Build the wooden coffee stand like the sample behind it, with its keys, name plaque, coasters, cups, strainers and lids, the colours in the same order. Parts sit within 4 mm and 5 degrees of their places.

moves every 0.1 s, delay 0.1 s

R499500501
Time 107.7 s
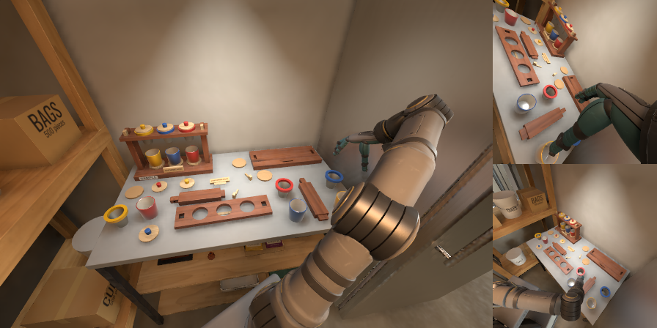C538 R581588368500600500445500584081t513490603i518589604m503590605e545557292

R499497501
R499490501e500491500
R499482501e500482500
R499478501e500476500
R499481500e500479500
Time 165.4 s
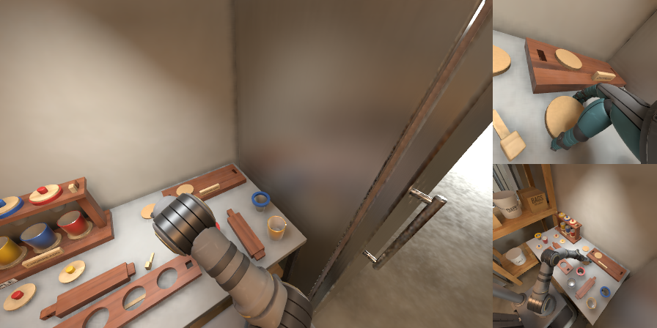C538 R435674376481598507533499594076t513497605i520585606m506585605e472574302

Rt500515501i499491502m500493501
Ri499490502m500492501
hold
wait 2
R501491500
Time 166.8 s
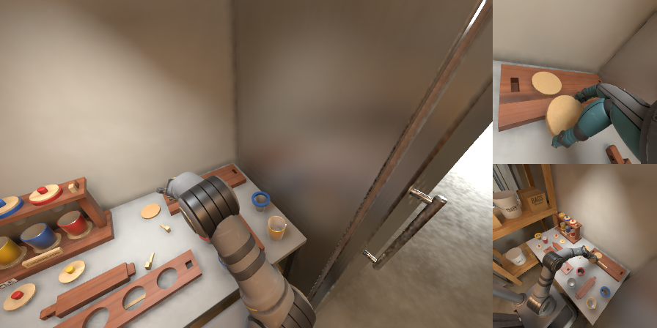C538 R443654393481598507533500594074t513498605i520585606m505585606e484568309

R526489567
R527495567500497500500
R529500567501496500500
R532505565501494500500
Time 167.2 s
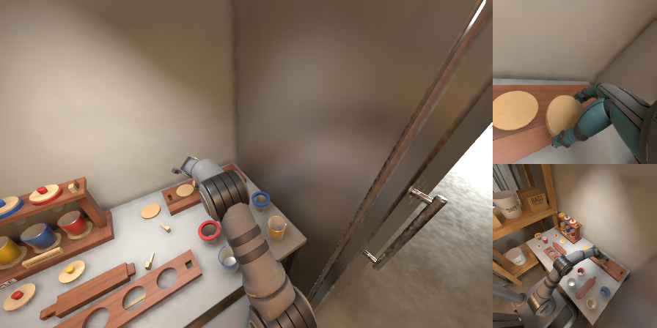C538 R451651414481598505530501595074t513498605i520585606m505585606e490576322

R536510563501494500500
R539517557501494501500
R540523550501495501500
R532528536
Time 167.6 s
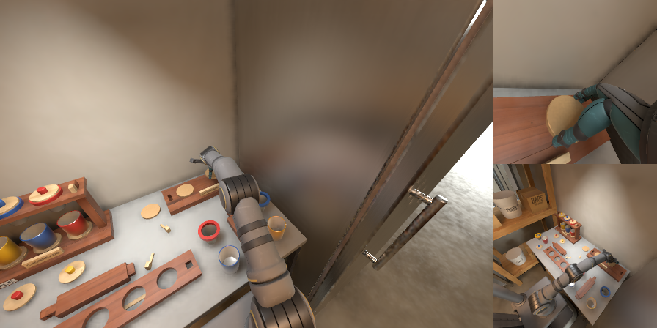C538 R463656433480598504524500597074t513498605i520585606m505585606e497591334

R522529522
R511522510
hold
hold
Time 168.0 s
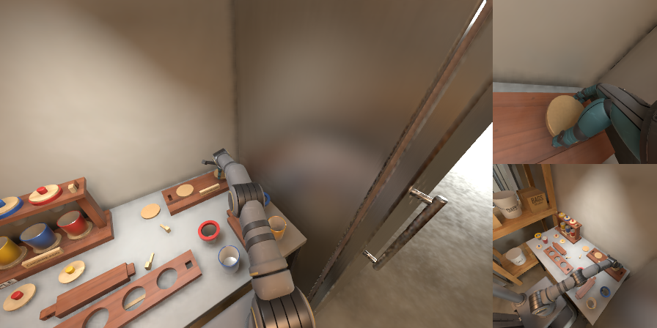C538 R468663438480598505523500597074t513498605i520585606m505585606e499600338

hold
R500500500
hold
R500500500500499500500
Rt499515501m500494500
hold
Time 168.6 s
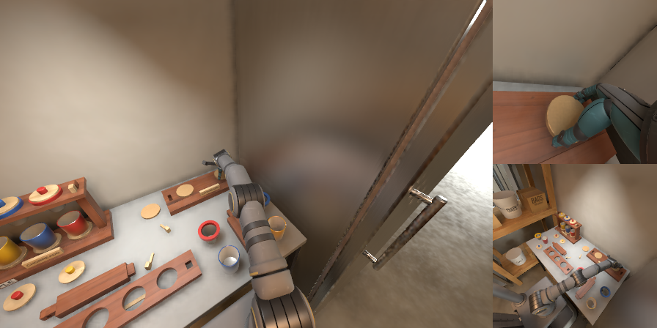C538 R468664438480598505522500598074t513498605i520585606m505585605e500600338

hold
R500503500500500499500
R500506500
R500508500500500498500
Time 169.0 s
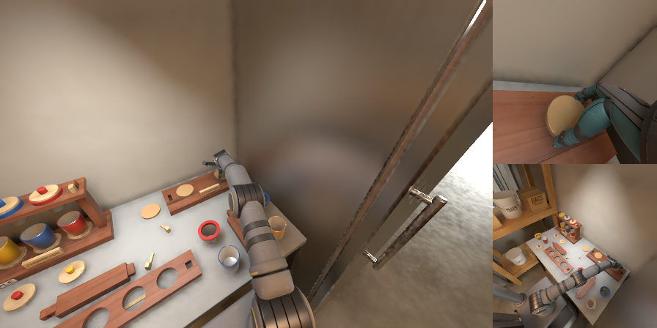C538 R468665438480598505522500598074t512498605i520585606m505585605e499601338

R500508500
R500506500
R500504500
hold
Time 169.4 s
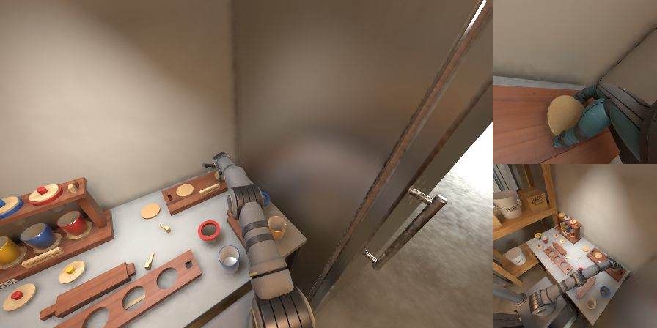C538 R468667439482598505522499598074t512498605i520585606m505585605e499603338

Rt502515501i499491502
hold
hold
Rt500507501i500495501m500497500
Rt499500500i500499500m500500501
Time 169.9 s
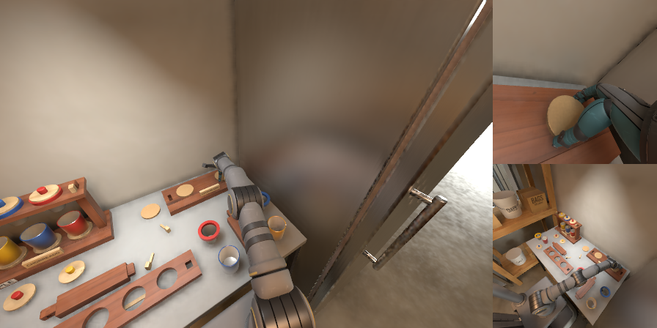C538 R468667439481598505522499598075t513498605i520585606m505585605e499603338

Rt499499500i500501500m500501500
Rt499499500i500502500m500502500
R500500500t500499500i500502499m500503499
Rt500498500m500503500
Rt500497499i500502499
